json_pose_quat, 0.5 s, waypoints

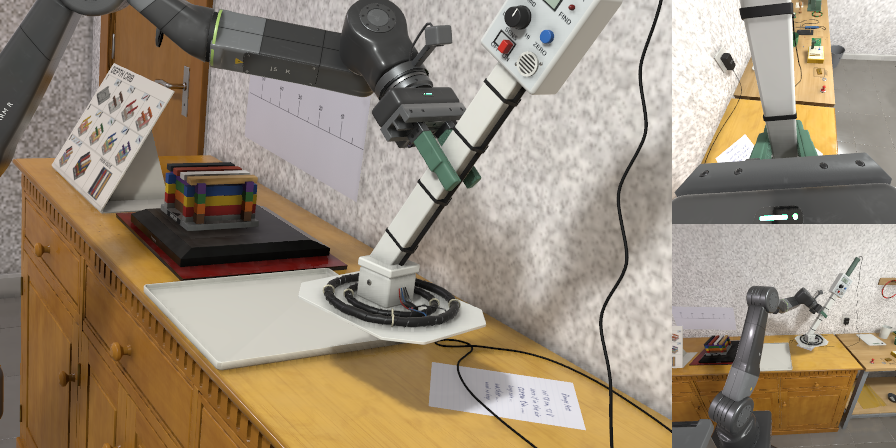R 619 -492 334, 17 -74 -64, -97 -23 0, 28. Base. Camera -39 -1327 559, 49 83 -27, 87 -48 10
{"arm": {"position": [0.619, -0.492, 0.334], "rotation": [0.263, 0.712, -0.562, 0.329], "gripper": 0.028}, "base": [0.000, 0.000, 0.000]}

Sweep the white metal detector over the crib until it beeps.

{"arm": {"position": [0.657, -0.351, 0.354], "rotation": [0.237, 0.753, -0.504, 0.350], "gripper": 0.000}}
